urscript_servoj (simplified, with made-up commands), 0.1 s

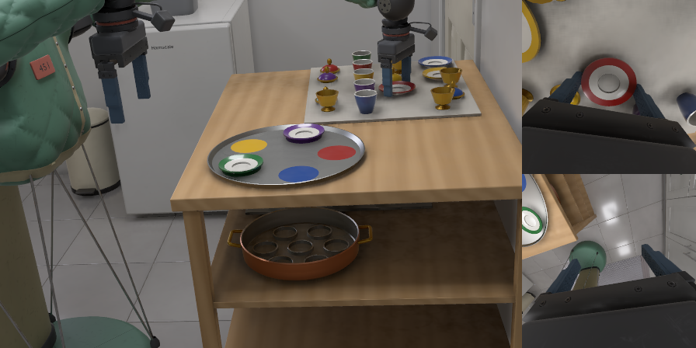R joints 106 82 -82 130 -73 107 -129, 513 -431 243, 0 0 -100, 0 -100 0, 110. L joints 104 42 -115 83 102 -76 13, 907 309 25, 0 0 -100, -41 -91 0, 91. Torso joints 576. Base. Camera 973 -1500 594, -21 89 -40, 98 19 -9
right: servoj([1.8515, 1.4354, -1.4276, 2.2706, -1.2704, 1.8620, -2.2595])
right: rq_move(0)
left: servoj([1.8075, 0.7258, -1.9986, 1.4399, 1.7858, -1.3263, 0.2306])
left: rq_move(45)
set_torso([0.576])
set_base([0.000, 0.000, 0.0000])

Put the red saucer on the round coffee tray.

left: servoj([1.8120, 0.7254, -1.9951, 1.4400, 1.7878, -1.3345, 0.2311])
left: rq_move(68)
set_base([0.000, 0.000, 0.0004])
